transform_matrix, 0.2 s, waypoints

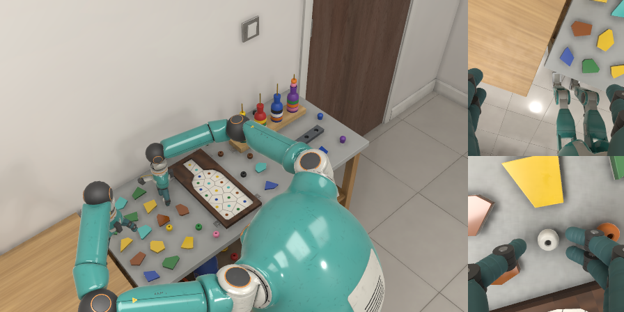R 605 -112 28, 0 1 -100, 78 -63 0, 41, tips 0 -30 145, 12 28 146, -12 29 146. L 476 240 252, 0 0 -100, 0 -100 0, 126, tips 0 75 145, 12 -74 147, -12 -74 147. Base. Camera -272 726 1434, 39 -58 -71, -86 -51 -4
right matrix: 0.629 0.778 0.002 0.605 0.778 -0.629 0.007 -0.112 0.006 -0.003 -1.000 0.028; gripper: 0.041; thumb: 0.000 -0.030 0.145; index: 0.012 0.028 0.146; middle: -0.012 0.029 0.146
left matrix: 1.000 0.001 -0.002 0.476 0.001 -1.000 -0.002 0.240 -0.002 0.002 -1.000 0.252; gripper: 0.126; thumb: 0.000 0.075 0.145; index: 0.012 -0.074 0.147; middle: -0.012 -0.074 0.147
base: 0.000 0.000 0.000

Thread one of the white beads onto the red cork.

right matrix: 0.629 0.778 0.001 0.605 0.778 -0.629 0.006 -0.112 0.006 -0.003 -1.000 0.025; gripper: 0.038; thumb: 0.000 -0.027 0.145; index: 0.012 0.025 0.146; middle: -0.012 0.026 0.146
